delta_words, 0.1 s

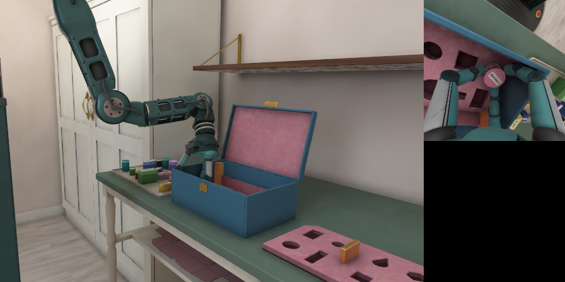R -47 297 947, -23 97 -2, -56 -12 82, 42, tips 0 -29 152, 25 15 152, -25 15 153. Base. Camera 349, 0 17 99, 100 -2 0

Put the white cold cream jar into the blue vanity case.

R left 1 up 21 away 1 tipaway 0 open 3t500499500i501500500m499500500 B500500500
